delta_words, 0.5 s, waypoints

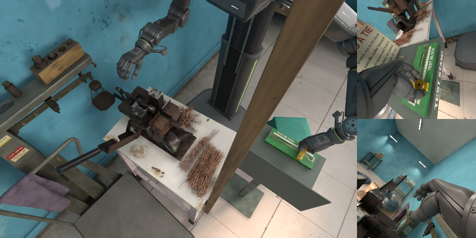R -201 639 556, -35 75 -57, -39 -67 -64, 35, tips 12 15 105, 18 63 106, 3 63 105, -10 64 102, -23 65 92. L 519 846 350, 11 99 2, 98 -11 14, 26, tips 14 -19 105, 21 -56 105, 6 -59 105, -8 -36 47, -18 -35 42. Base. Camera 925, -2 87 50, 100 2 0

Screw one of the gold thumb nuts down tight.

R away 1 tipaway 0 open 1t500499500i500501500m500500500r500500500l500500500 L right 1 up 1 ccw 72 open 8t499504499i499495500m500497500r500502507l500501504
